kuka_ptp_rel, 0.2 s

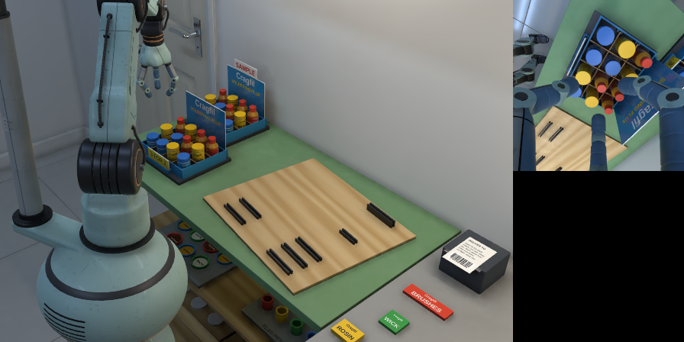R joints -28 33 82 -2 61 48, 509 263 247, 1 1 -100, 94 -34 1, 50, tips 0 -33 147, 28 17 147, -28 16 147. Torso joints 323. Base. Camera -823 -794 1064, 73 40 -55, 48 -88 0

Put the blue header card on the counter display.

PTP_REL {A1 -2.12, A2 -1.62, A3 2.49, A4 -0.47, A5 -0.86, A6 2.36}
GRIP(49.7)
